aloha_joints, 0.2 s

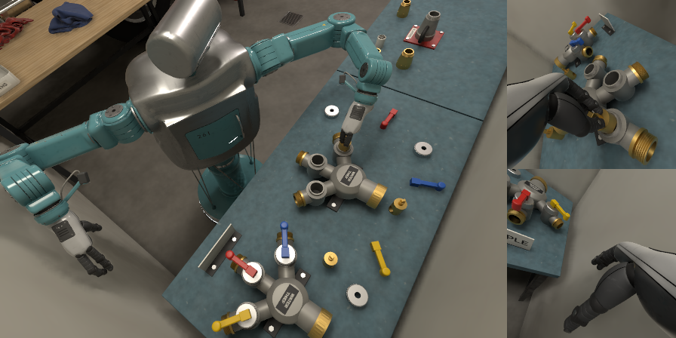R joints 111 99 -68 129 -90 83 -149, 403 -411 241, 0 0 -100, 100 0 0, 96, tips 15 -12 123, 21 106 124, 4 106 125. L joints -30 82 50 120 108 -68 -32, 408 361 130, 0 0 -100, -58 81 0, 5, tips 16 -34 125, 24 -54 126, 6 -54 125. Torso joints 209. Base. Camera 767 -75 878, -49 14 -86, 47 88 -12
[-0.521, 1.433, 0.879, 2.102, 1.879, -1.182, -0.560, 0.05, 0.016, -0.034, 0.125, 0.024, -0.054, 0.126, 0.006, -0.054, 0.125, 1.934, 1.725, -1.182, 2.247, -1.579, 1.444, -2.602, 1.00, 0.015, -0.012, 0.123, 0.021, 0.106, 0.124, 0.004, 0.106, 0.125, 0.209, 0.000, 0.000, 0.000]

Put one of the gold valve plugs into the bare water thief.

[-0.582, 1.425, 0.876, 2.103, 1.858, -1.133, -0.591, 0.00, 0.020, -0.052, 0.118, 0.021, -0.041, 0.121, 0.005, -0.046, 0.120, 1.936, 1.726, -1.179, 2.247, -1.576, 1.447, -2.603, 1.00, 0.015, -0.012, 0.123, 0.021, 0.106, 0.124, 0.004, 0.106, 0.125, 0.208, 0.000, 0.000, 0.000]
